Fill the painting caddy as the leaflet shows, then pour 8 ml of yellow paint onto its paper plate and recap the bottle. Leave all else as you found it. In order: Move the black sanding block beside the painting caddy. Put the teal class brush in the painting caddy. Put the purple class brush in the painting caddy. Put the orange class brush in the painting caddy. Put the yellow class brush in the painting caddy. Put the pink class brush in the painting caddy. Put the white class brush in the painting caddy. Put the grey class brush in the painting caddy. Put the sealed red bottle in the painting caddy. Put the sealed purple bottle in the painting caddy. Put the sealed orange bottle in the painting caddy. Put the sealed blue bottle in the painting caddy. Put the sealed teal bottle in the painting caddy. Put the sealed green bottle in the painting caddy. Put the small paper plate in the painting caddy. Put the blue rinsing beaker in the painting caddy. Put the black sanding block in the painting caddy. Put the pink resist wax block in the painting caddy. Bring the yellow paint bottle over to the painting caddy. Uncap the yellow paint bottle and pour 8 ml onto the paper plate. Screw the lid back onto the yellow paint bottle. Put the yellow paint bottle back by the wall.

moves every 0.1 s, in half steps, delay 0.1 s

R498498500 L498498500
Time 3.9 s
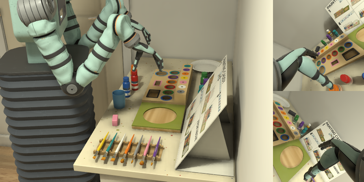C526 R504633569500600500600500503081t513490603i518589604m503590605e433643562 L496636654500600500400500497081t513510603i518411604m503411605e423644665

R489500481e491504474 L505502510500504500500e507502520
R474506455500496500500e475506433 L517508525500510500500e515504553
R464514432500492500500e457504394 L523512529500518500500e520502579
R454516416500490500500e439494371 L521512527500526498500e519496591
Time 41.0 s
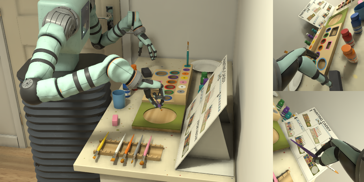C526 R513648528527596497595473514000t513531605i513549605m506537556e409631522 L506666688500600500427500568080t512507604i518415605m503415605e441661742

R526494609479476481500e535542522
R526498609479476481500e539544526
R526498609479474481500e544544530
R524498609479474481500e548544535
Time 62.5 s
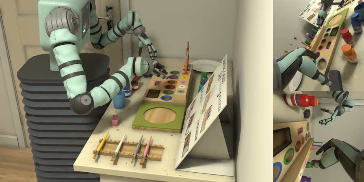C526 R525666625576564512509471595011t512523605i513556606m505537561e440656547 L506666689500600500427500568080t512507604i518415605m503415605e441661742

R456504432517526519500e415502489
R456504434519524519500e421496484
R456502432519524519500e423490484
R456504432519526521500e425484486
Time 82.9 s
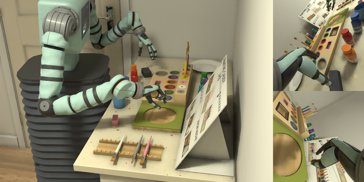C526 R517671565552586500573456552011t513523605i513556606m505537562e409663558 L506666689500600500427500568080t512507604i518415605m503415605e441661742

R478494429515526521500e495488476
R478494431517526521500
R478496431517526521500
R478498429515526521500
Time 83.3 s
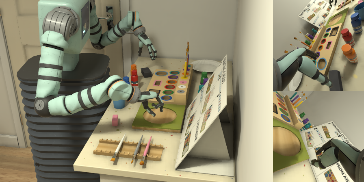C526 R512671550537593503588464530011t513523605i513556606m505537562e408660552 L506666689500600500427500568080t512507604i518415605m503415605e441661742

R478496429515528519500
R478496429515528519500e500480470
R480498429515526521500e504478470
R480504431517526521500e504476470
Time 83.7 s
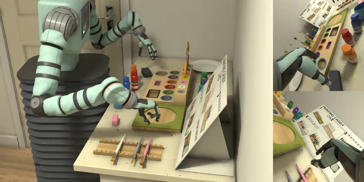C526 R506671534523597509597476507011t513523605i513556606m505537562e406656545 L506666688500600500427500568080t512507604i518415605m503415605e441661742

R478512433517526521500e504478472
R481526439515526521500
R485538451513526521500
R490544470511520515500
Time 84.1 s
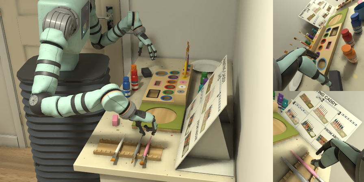C526 R502676520510598519599493486011t513523605i513556606m505537562e408651539 L506666688500600500427500568080t512507604i518415605m503415605e441661742

R495544490507512510500
R498524500502506504500
R498504502
hold
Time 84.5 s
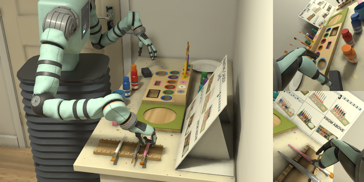C526 R501684517506597523597500477011t513523605i513556606m505537562e409652539 L506666688500600500427500568080t512507604i518415605m503415605e441661742

hold
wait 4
R498494502
hold
hold
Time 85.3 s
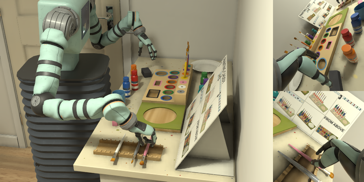C526 R501684518506597523597500477011t513523605i513556606m505537562e409652539 L506666688500600500427500568080t512507604i518415605m503415605e441661742

hold
R496516500500500502500
R494534500500502502500t500504500i500497500
R496524500t500506500i500494500
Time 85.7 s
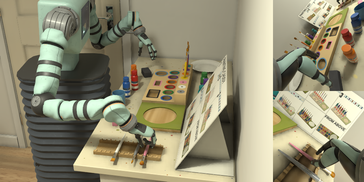C526 R501687517505597523597501477010t513523605i513556606m505537562e409652540 L506666688500600500427500568080t512507604i518415605m503415605e441661742

R498506500t500506500
R498500502t500506500i501494500
Rt500506500i501494500
R498498502t500502499i501496500
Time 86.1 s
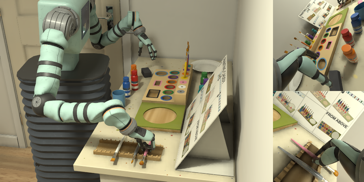C526 R501689517505597523597501477001t513530605i513550606m505537562e409653541 L506666688500600500427500568080t512507604i518415605m503415605e441661742

R498500500t500505498i500495498m500500499
Rt500506497i501494497m500500497
hold
Rm500500497
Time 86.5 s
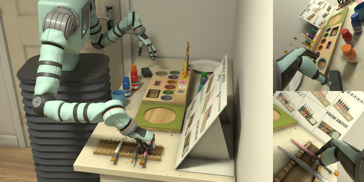C526 R501690517505597523597501477000t513530604i513549605m505537560e409653541 L506666689500600500427500568080t512507604i518415605m503415605e441661742

Rm500500497
R498492502
R498466502498496498500e498496496
R498438502494492494500t501506499m500500498
R498418502485486489500
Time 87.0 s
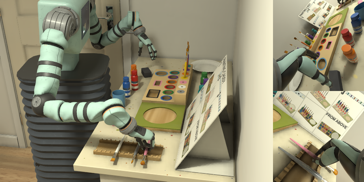C526 R501687517505597522598500478000t513531604i514549605m505537557e409653541 L506666688500600500427500568080t512507604i518415605m503415605e441661742

R496410504481480483500
R496410504479476481500
R498408506479476481500e489482483
R501410514479476481500e495484486
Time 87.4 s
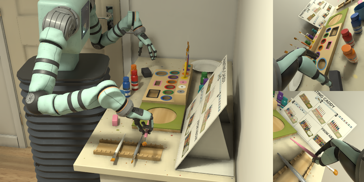C526 R501669518514599510599487492000t513531605i514549605m505537556e405648536 L506666688500600500427500568080t512507604i518415605m503415605e441661742

R505416526479476481500e497486486
R512428543479476481500e504494494
R520446563479476481500e512506503
R524464577479476481500e517520515
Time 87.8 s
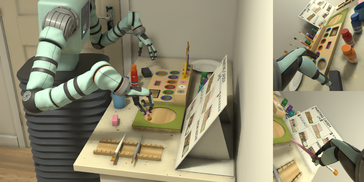C526 R503651523527596497596474513000t513531605i514549605m505537556e405645533 L506666688500600500427500568080t512507604i518415605m503415605e441661742

R527484583479476481500
R529492585479476481500
R527496585479476481500
R527498585479474481500e524536539
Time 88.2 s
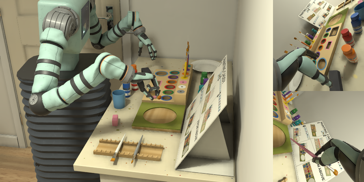C526 R509647540541590487587465535000t513531605i514549605m505537556e409650538 L506666688500600500427500568080t512507604i518415605m503415605e441661742

R527498585479474481500
R527498585479476481500
R527498585479476481500
R527500585479476481500e528526537
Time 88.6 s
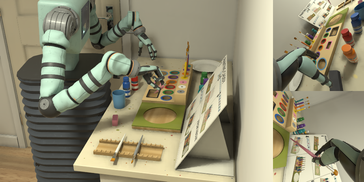C526 R517647558556580481573462557000t513531605i514549605m505537556e415657546 L506666688500600500427500568080t512507604i518415605m503415605e441661742

R527498583479476479500e528524539
R527498583479476481500e530518530
R529498583479476481500e532512526
R529500583479476481500e533510522
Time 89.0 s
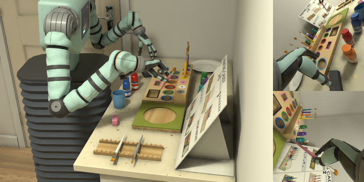C526 R524646576571568480556464575000t513531605i514549605m505537556e421662553 L506666689500600500427500568080t512507604i518415605m503415605e441661742

R527500583477474481500e535506520
R527500581477474481500
R529500581479476481500
R529502581479476481500
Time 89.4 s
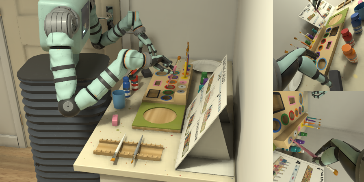C526 R531646595583553484536472589000t513531605i514549605m505537556e429664558 L506666689500600500427500568080t512507604i518415605m503415605e441661742

R528500579479476481500e547498511
R528500579479476483500e551494513
R528502579479476483500e555490509
R528502579479474481500e556486507
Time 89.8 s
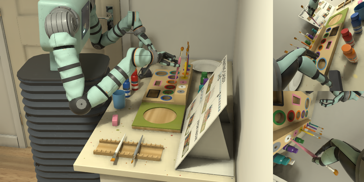C526 R538646613592539491516484597000t513531605i514549605m505537556e440664562 L506666689500600500427500568080t512507604i518415605m503415605e441661742

R528506575479476483500
R521516559485484489500t502506498
R514524541492490494500
R507514520
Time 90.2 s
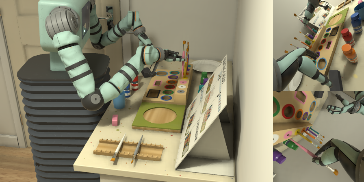C526 R545648630596527501499498600000t513531605i514549605m505537556e450661565 L506666689500600500427500568080t512507604i518415605m503415605e441661742

R500502504
R498498498500500500500
R498498498
hold
hold
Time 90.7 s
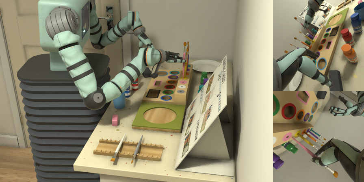C526 R546651632597526503497500600000t514531605i514549605m505537556e452661565 L506666689500600500427500568080t512507604i518415605m503415605e441661742

hold
R498498498
R498498496
hold
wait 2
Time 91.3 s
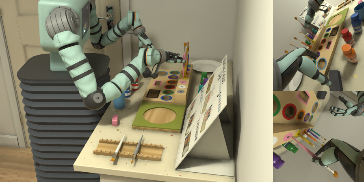C526 R546651632597526503497500600000t514531605i514549605m505537556e452661565 L506666689500600500427500568080t512507604i518415605m503415605e441661742

R496502500496500496500
R496504500492500494500
R496504500492500494500
R496504500494500496500
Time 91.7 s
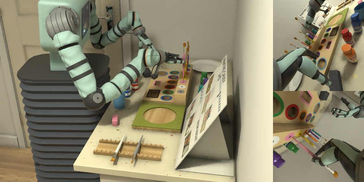C526 R546652632597523502497504600000t514531605i514549605m505537556e451661565 L506666689500600500427500568080t512507604i518415605m503415605e441661742

R496502500496500498500
hold
hold
R498500500
R498502500
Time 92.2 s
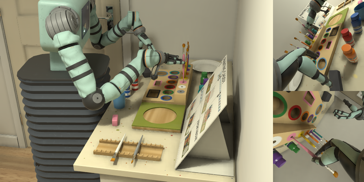C526 R546652632597522501497507600000t514531605i514549605m505537556e451661565 L506666689500600500427500568080t512507604i518415605m503415605e441661742

R498504500
R498504498t499506498
R498502498
hold
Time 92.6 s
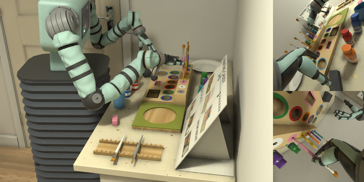C526 R546654632597522501497507600000t514531605i514549605m505537556e450662565 L506666689500600500427500568080t512507604i518415605m503415605e441661742

hold
hold
R498506500
R498516500
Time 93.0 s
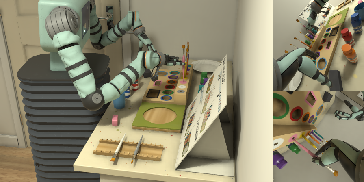C526 R546654632597522501497506600000t513531604i514549605m505537556e450662565 L506666689500600500427500568080t512507604i518415605m503415605e441661742

R496522500
R496524498
R498526498498500500500
R500530500
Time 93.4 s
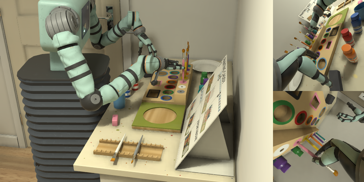C526 R545660632597522501497507600000t513531604i514549605m505537556e449662565 L506666689500600500427500568080t512507604i518415605m503415605e441661742

R498530500
R498528498
R498516498t501505498
hold
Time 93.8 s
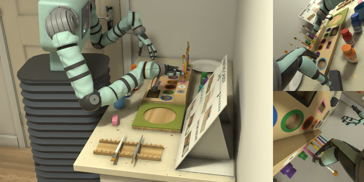C526 R546667632597522501497507600000t513531604i514549605m505537556e447663565 L506666689500600500427500568080t512507604i518415605m503415605e441661742

hold
hold
R498498500t500503499i500497499
R498500500t500500501i500501500
Rt500499500
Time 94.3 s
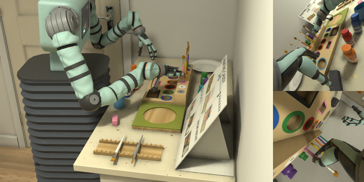C526 R546667632597522501497507600000t513530604i513549605m505537556e447663565 L506666689500600500427500568080t512507604i518415605m503415605e441661742

R498496498t500499500i500502500e498502504
R498492498t501498500i500502500e498502504
R494492498t501497500i500503500
R469492488t500494500i500504500m500500502
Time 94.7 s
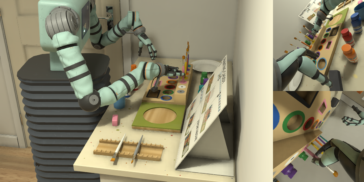C526 R545667632597522501497507600004t513528605i513552605m505537556e447663565 L506666689500600500427500568080t512507604i518415605m503415605e441661742

R447492475502500502500t499497500i499501500m500499503
R444492461510508507500t499497500i499502500m500499503
R451496451519518513500m500499503
R459500446521522515500m500500502
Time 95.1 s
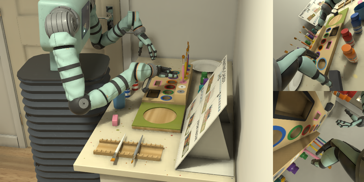C526 R535666626596527498501502600009t513524605i513555605m506536559e437664562 L506666689500600500427500568080t512507604i518415605m503415605e441661742

R463500444521524517500t500499500m500500502e427512518
R467502442523524517500m500500502e431510522
R467502442523524517500e437506520
R467502442523524517500m500501501
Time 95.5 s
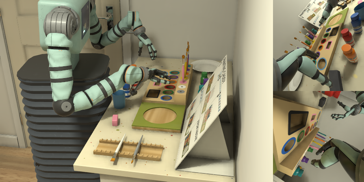C526 R527667613591540488519486597010t513523605i513556605m506536561e422667564 L506666689500600500427500568080t512507604i518415605m503415605e441661742

R467502442521524517500
R467502442521524517500
R467502442523524517500
R469502442523524517500
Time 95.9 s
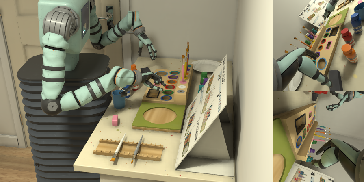C526 R519669600582555481538474589010t513523605i513556605m506536562e410666567 L506666689500600500427500568080t512507604i518415605m503415605e441661742

R469502442521524517500
R467502442521524517500e463496520
R467502442521524517500
R469502442521524517500
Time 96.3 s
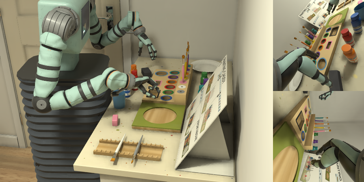C526 R512670587570568478557466575010t513523605i513556605m506537562e401665569 L506666689500600500427500568080t512507604i518415605m503415605e441661742

R469502440521524517500
R469502440523524517500
R469502440523524517500
R469502440521524519500e484492497
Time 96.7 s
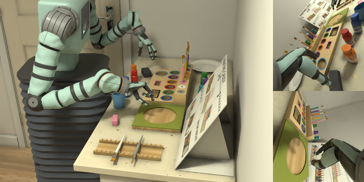C526 R505672574556580480574463557010t513523605i513556605m506537562e395663569 L506666689500600500427500568080t512507604i518415605m503415605e441661742

R467502440521524519500e486492495
R469502440521524517500e485490487
R469504440521524517500e487488481
R469504440521524517500e487486477
